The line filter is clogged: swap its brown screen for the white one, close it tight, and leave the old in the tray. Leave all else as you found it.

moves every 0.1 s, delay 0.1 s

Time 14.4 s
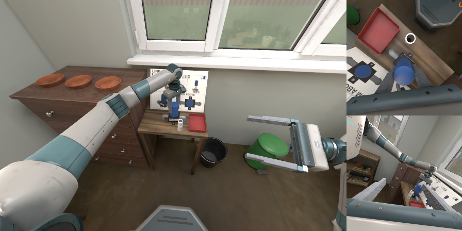C545 R562584306409517537531470590128e627636224 L500635393500600500434500425056e435581339

L499498498500438500500
L500498498500450500500
L500498498500468500500
hold
hold
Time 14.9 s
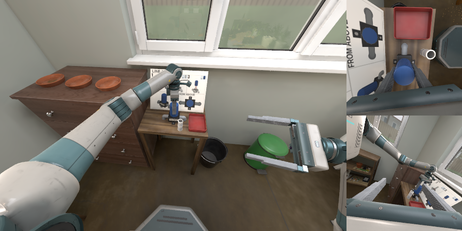C545 R562584306409517537531470590128e627636225 L500635393500600500509500400056e437585338

hold
hold
hold
L499499498500508500511
L499499499501519500500
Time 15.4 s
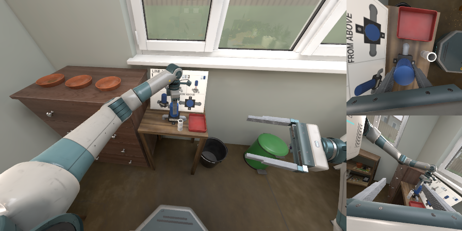C545 R562584306409517537531470590128e627636225 L500635393500600500514500401057e437585338

L499499499501538500500
L499499500500554500500
L499499499500566500500
L499499499500571500500
L499499499500572500500
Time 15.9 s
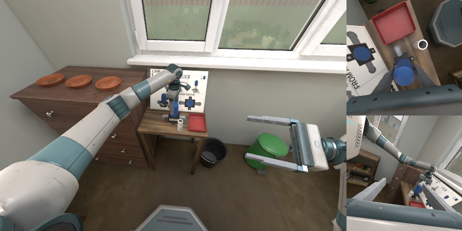C545 R562584306409517537531470590128e627636225 L500635393500600500453500412067e436582339

L499498499500573500500
L499499499500573500500e499492502
L499499499500573500500
L499499499500573499500
L499499499500573500500
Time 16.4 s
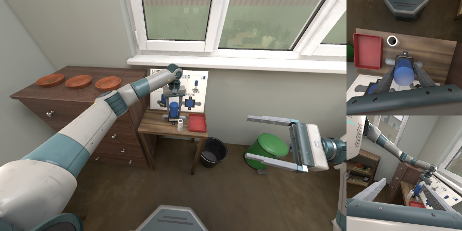C545 R562584306409517537531470590128e627636225 L500635393500600500400500495067e434578340

L499499499500573500500
L499498499500573500500
L499498499500572500500
L499499499500572500500
L499499499500573500500
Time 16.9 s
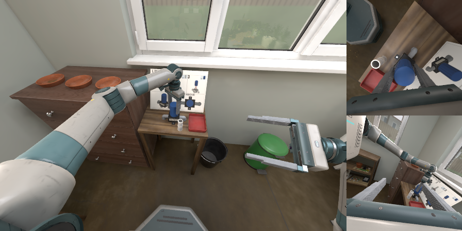C545 R562584306409517537531470590128e627636225 L500634393500600500444500583067e433574341

L499499500500573500500
L499499499500573500500
L499499499500573500500e502497501
L499499499500573500500
L499499499500573500500
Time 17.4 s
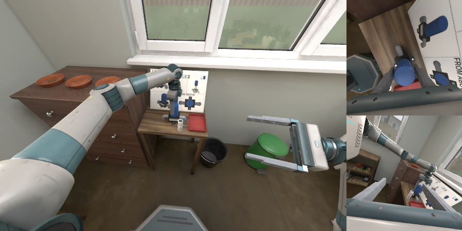C545 R562584306409517537531470590128e627636225 L500635393500600501542499591067e432571341

L499499499500573500500
L499498499500573500500
L499498499500573500500
L499499499500571500500
L499499499500562500500
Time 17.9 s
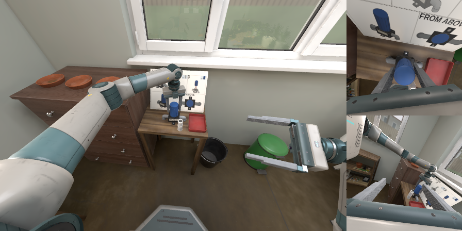C545 R562584306409517537531470590128e627636225 L500635393500600500599500511067e432569342

L499499499500550500500
L499499499500531500500
L499499499500515500460
L499499499500497500460
L499499500500483500460
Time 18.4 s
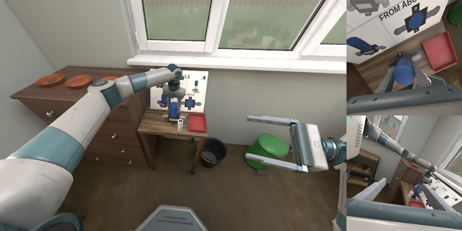C545 R562584306409517537531470590128e627636225 L500635393500600500590500457056e432567342

L499499500500463500490
L499498500500446500490
L499498500500434500490
L498498500500429500500e502507499
L498498500500427500500
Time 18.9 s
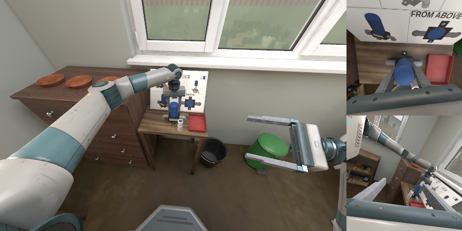C545 R562584306409517537531470590128e627636225 L500635393500600500599499517056e432568342

L498498499500426500500
L498498499500426500500
L498498499500426500500
L498498499500427500500
L497498499500427500500
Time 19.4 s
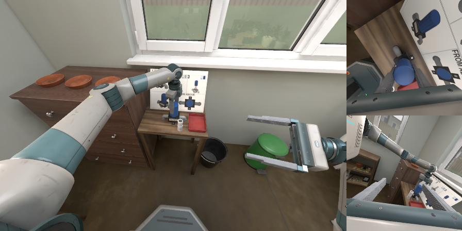C545 R562584306409517537531470590128e627636225 L500634393500600501536499593056e432570341

L497498499500426500500e503510498
L497498498500426499500
L497498498500426499500
L497498498500426499500
L498498498500426499500
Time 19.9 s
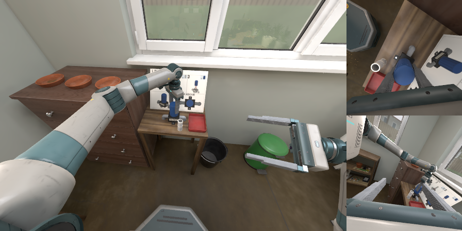C545 R562584306409517537531470590128e627636224 L500634393500600500439500579056e433573341

L498498497500426499500
L498498497500427499500
L498498497500427499500
L498498497500427499500e503513497
L499498497500426499500
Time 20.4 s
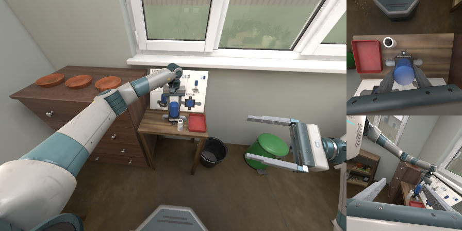C545 R562584306409517537531470590128e627636224 L500634393500600500401500489056e434576340

L499498497500426499500
L499498497500426499500
L499498497501427499500
L499498498501429500500
L499498498501437500500
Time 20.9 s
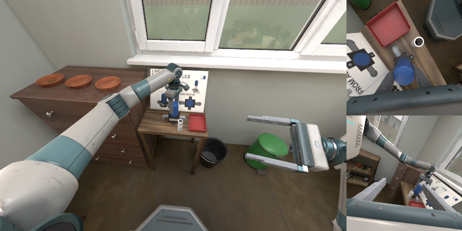C545 R562584306409517537531470590128e627636224 L500634393500600500458500409056e436581339

L499498498501449500500
L499499498501467500500
hold
hold
hold
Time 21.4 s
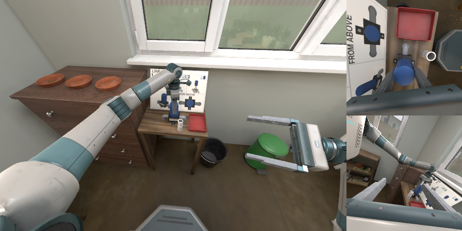C545 R562584306409517537531470590128e627636225 L500634393500600500513500401056e437584339

hold
hold
L500499499501508500511
L500499499501519500500
L500499499501537500500
L499499499500553500500e498494501
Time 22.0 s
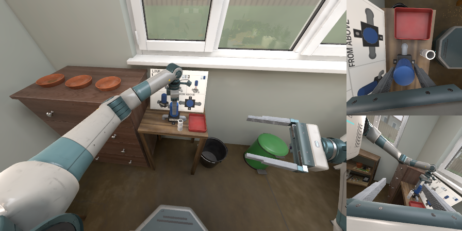C545 R562584306409517537531470590128e627636225 L500634393500600500502500400067e437583339

L499499499500564500500
L499499499500569500500
L499498499500570500500
L498498499500571500500
L499499499500571500500
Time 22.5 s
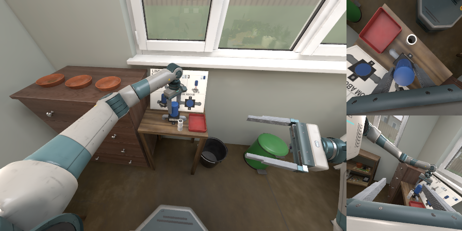C545 R562584306409517537531470590128e627636225 L500634393500600500423500436067e435580340

L499499499500571499500
L499499499500571499500
L499499499500571499500
L499498500500571500500
L499498499501571500500
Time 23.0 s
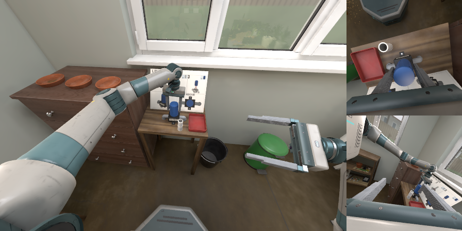C545 R562584306409517537531470590128e627636225 L500634393500600500405500531067e433575341

L499499499500571500500
L499499499500571500500
L499499500500571500500e501497500
L499499499500571500500
L499499499500571500500
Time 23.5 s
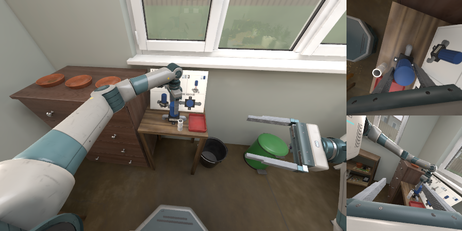C545 R562584306409517537531470590128e627636225 L500634393500600500475500597067e433572341

L499499499500571500500
L499499499500571500500
L499499499500569500500
L499499499500561500500
L499498499500549500500
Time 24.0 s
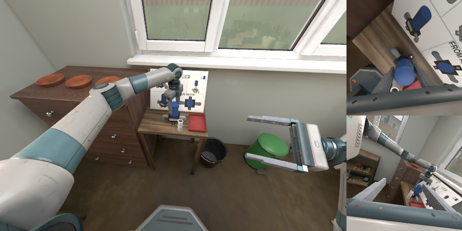C545 R562584306409517537531470590128e627636225 L500634393500600500567500574067e432570341

L499499499500531500500
L499499499500515500460
L499499499500498500460
L499499499500484500460
L498499498500465500490
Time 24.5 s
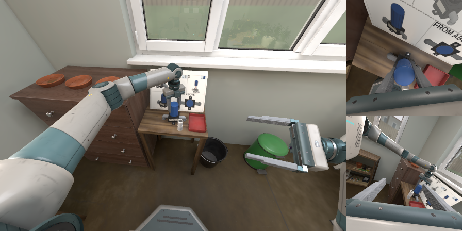C545 R562584306409517537531470590128e627636225 L500634393500600500587500549055e432568342

L498498498500450500490
L498498498500439500490
L498498498500434500500
L498498498500433499500
L498498498500433499500e503510499
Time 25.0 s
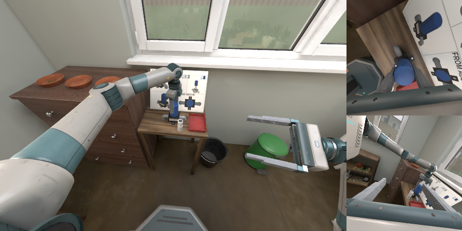C545 R562584306409517537531470590128e627636224 L500634393500600500533500594055e432570341

L498498498500433499500
L498498498500433499500
L498498498500433499500
R498499501500501500500 L498498498500432499500
R497501511497505499500 L498498498500432499500
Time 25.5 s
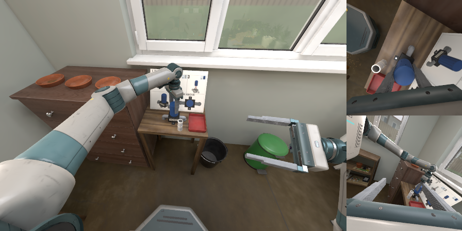C545 R562584306409517537531470590128e627636224 L500634393500600500444500583055e433573341

R495503524494511499497 L498498498500432499500
R494505538491516498500 L498498498500433499500
R494506545489520497500 L498498498500433499500
R494506549488521497500 L498498498500433499500
R494507550488522497496 L498498498500433499500e504512498
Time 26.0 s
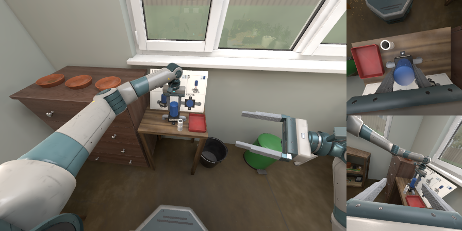C545 R560587318417524550546479586125e629634228 L500634393500600500400500503055e434575340

R494508550488522497500 L498498498501433500500
R494508550488523497500 L499497498501435500500
R495507550488523497500e495492554 L499497498501445500500
R496507550488523497497e488494560 L498496498501458500500
R496506549488523497500 L498496498501468500500
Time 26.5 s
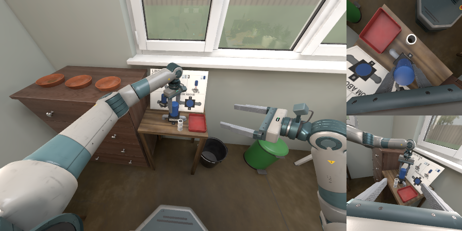C545 R558590339436537568570491571118e633629244 L500633393500600500433500426055e435579339

R496506548488523497500 L498496498500473500500
R495506548488523497500 L499496498500474500500
R495507548488523497496 L499496498500475500500
R495507547488523497500 L499496498500475500500e502499500
R495507546487522497500 L499496498501475500500
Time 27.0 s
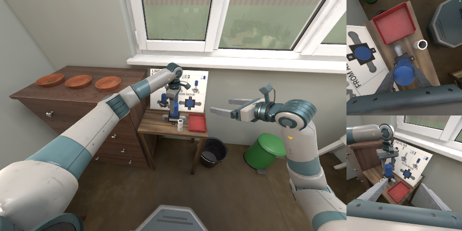C545 R557594359460551576588499547114e624626270 L500633393500600500466500406055e436581339

R495507545487522497500e471476558 L499496499501475500500
R495507545487522497497e481465554 L499498499500476500500
R496507545488522497500e489457550 L499498499500483500500
R496506542489521497500e490455546 L499497499500490500500
R497505535491518497500e492458538 L499496499
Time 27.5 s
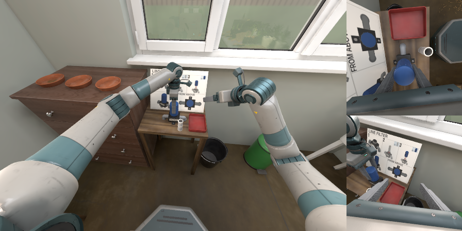C545 R556597378486566574598501518111e614615293 L500633393500600500496500400055e436581339

R497503527493514498500e494465528 L499496499
R498502516495508499500e497477517
R499500507
R500499501499501500500
hold
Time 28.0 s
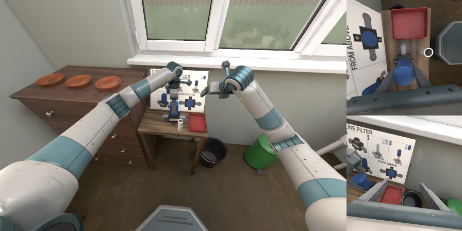C545 R555599387499573569600500502111e612602304 L500632393500600500498500400055e436581339

hold
R499499499 L499498499
hold
hold
R498498498
L500498499
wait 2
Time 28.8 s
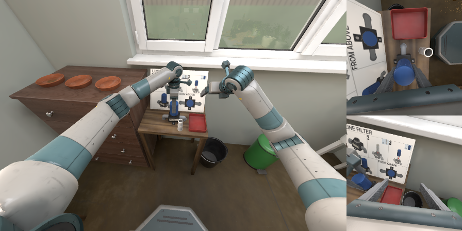C545 R555599387499572569600500502111e612602305 L500632393500600500498500400055e436581339

hold
L499485499
L499470499e500480504
L499452499e495459507
L499444499e495443509
L499445499e496444507
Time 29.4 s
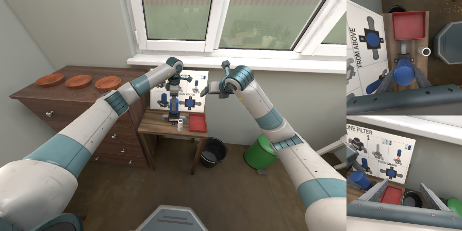C545 R555599387499572569600500502111e612602305 L500624393500600501498501400055e435576340

L499454498e499457504
L499471498
L499485499
hold
hold
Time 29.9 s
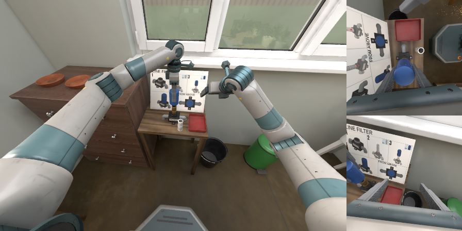C545 R555599387499572569600500502111e612602305 L500608393500600500498500400055e434560342

hold
R487500496500498500496e501497502 L487498499e489492500
R474503492500495500490e501490505 L473498501e476490499
R457505488501492500500e502482509 L454497503500500499500
R446507484501490500495e500476512 L442497503
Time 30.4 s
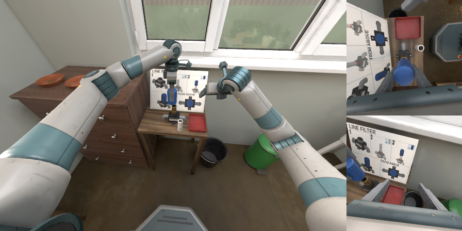C545 R550600386497572569600500505101e611601305 L495608393499600501498501400055e430557342

R439510482500489500500e491483515 L439497504
R436510480500488500494 L443497503
R435511480500488500500 L455498502
R436510481500488501496 L467498501
R438513485500488501500 L481498500
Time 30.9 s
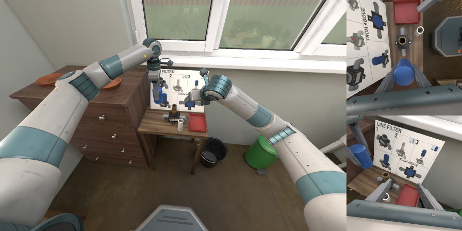C545 R526603379486572568598499520086e607596311 L474607395501600500498500400055e413557339

R443517492500489501500
R454524503500492500500 L497499499
R466527512500495500500
R479526517 L500499499
R488520515
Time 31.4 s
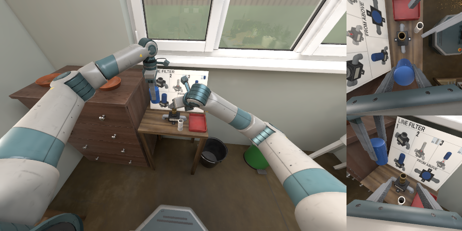C545 R506612379478572566595500532086e594600315 L470607395501600500498500400055e409557338

R495512510
hold
hold
hold
hold
hold
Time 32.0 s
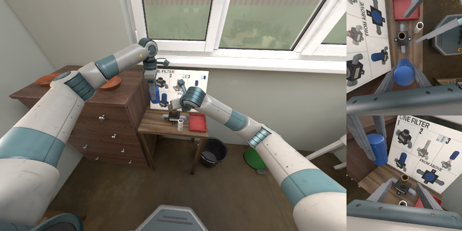C545 R504617383478572566595500532086e592603315 L470607395501600500498500400055e409557338

hold
R501498499 L502499499
hold
hold
R501498499
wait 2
R498507506500500500494
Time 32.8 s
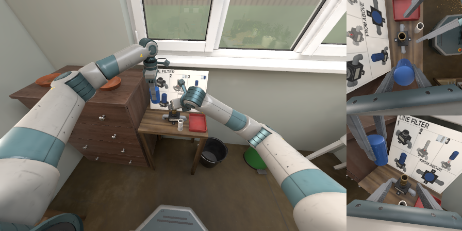C545 R504616383478572566595500532086e592603314 L471607395501600500498500400055e410557338

R496516514500500500488
R493525521
R492529525500500500495
R491531526
R492530526501500500497
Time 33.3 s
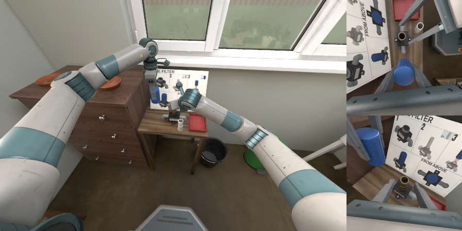C545 R502624390478572565595500532069e590605314 L471607396501600500498500400055e410557338

R493524522
R495518516
R497511510
R499506505
hold
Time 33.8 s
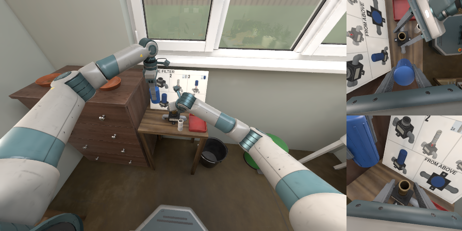C545 R499633398478572566595500532066e586608314 L471607395501600500498500400055e410557338

hold
R500499499
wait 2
R500499499500499500460
R500499499500499500460
R500498499500500500460
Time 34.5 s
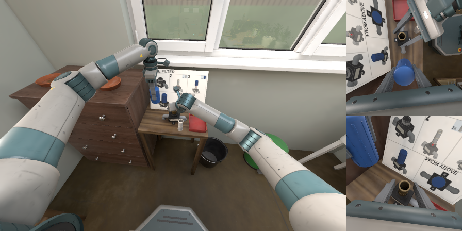C545 R499634398478572566595500533048e586608314 L471607395501600500498500400055e410557338

R501498499500500500467
hold
hold
R501493499
R501482499
R501469499500500500500
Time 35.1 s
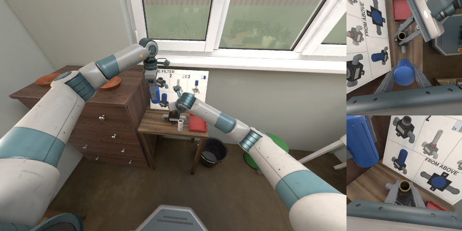C545 R499633398477572566594500533032e586608314 L471607395501600500498500400055e410557338

R501459499
R509459497500501500500
R524465493500504500500
R541478488500506500500
R556490485500509500500
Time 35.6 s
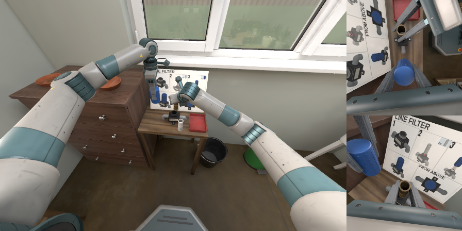C545 R503619397479572566595500531032e587602317 L471607395501600500498500400055e410557338

R564499482500510500500
R567504481500510500500
R566508482500510500500e548505472
R562516483499510500500
R551525486499508500500
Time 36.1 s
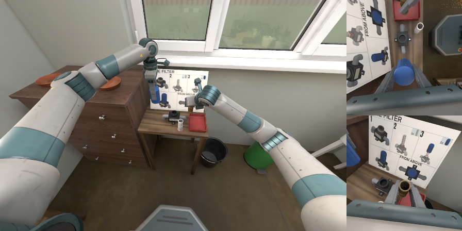C545 R528619390487571569598500518032e605603309 L471607395501600500498500400055e409557338

R535534490499506500500
R520536494
R509531497
R503522498
hold
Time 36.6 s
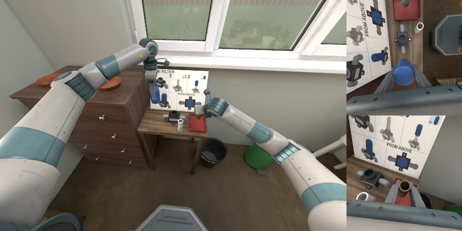C545 R540632387492572569599501511032e614609298 L471607396501600500498500400055e409557338

hold
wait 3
R500499499
R500503499
R500510499
R500517499501500499500
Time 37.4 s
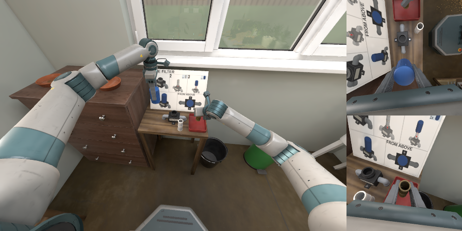C545 R540635387492572569599501511032e614610297 L471607396501600500498500400055e409557338

R500521499
R500521499
R500518499
R500512499
hold
